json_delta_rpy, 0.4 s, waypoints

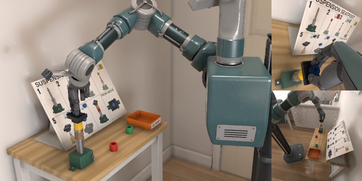R 556 -68 980, 0 -1 -100, 47 -88 1, 20, tips 16 28 124, 24 62 125, 6 64 125, -9 40 63, -21 39 57. Base. Camera 137 979 1469, 18 -92 -36, -98 -18 -3

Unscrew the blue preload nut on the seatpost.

{"arm": {"position": {"x": -1.2, "y": -0.4, "z": -0.1}, "rotation": {"roll": 0.2, "pitch": 0.6, "yaw": 51.8}, "grip": 0.05, "thumb": {"thumb_x": -2.0, "thumb_y": 14.0, "thumb_z": -3.6}, "index": {"index_x": -1.1, "index_y": -7.0, "index_z": -2.0}, "middle": {"middle_x": 0.0, "middle_y": -6.9, "middle_z": -1.8}, "ring": {"ring_x": -0.6, "ring_y": 1.0, "ring_z": -4.7}, "little": {"little_x": -0.2, "little_y": 0.6, "little_z": -3.4}}, "base": {"forward": -0.1, "left": 0.1, "turn_left": 0.0}}
